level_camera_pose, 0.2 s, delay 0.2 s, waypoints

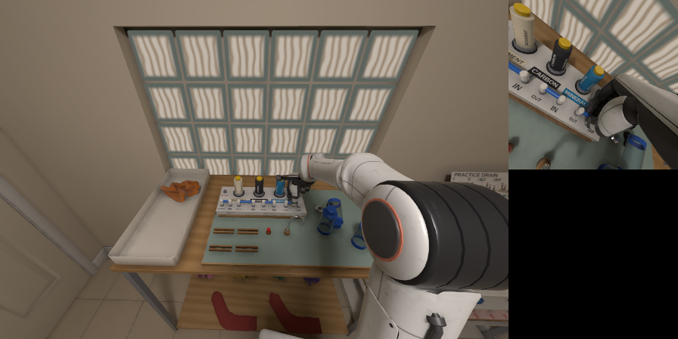R 183 607 594, 1 99 -10, 3 10 99, 5, tips 22 53 176, 33 79 178, 10 79 178, -14 61 79, -31 59 72. Base. Camera 697, 0 58 81, 100 0 0
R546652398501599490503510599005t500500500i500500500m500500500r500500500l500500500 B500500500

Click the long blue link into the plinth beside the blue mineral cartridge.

R546656398501600490503510599000t505537483i497482492m498482491l501499501 B501501500
